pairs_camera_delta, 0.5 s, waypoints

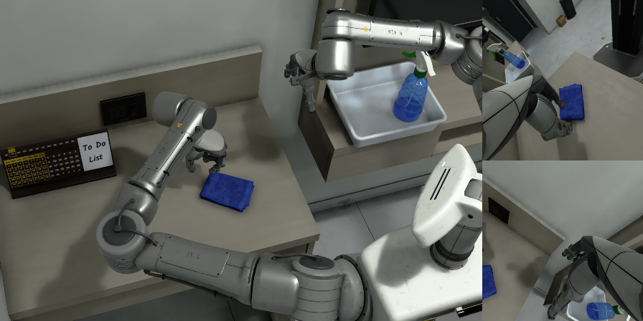R 139 -166 1762, -5 60 80, -31 -77 56, 104, tips 9 -10 133, 25 112 135, 7 113 135, -11 113 131. L -95 21 1844, -24 57 78, -96 -3 -27, 19, tips 15 -26 134, 17 -75 135, 7 -47 79, -11 -44 71. Camera 1613, 5 -59 -80

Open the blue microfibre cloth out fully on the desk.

R: position x=+0 y=+0 z=+0 rotation rx=+0.0 ry=-0.1 rz=+0.1 | L: position x=+106 y=+34 z=+27 rotation rx=-2.9 ry=+12.2 rz=+20.7 grip=+2 thumb thumb_x=+0 thumb_y=+1 thumb_z=+0 index index_x=+0 index_y=-1 index_z=+0 middle middle_x=+0 middle_y=+0 middle_z=+1 ring ring_x=+1 ring_y=+0 ring_z=+1
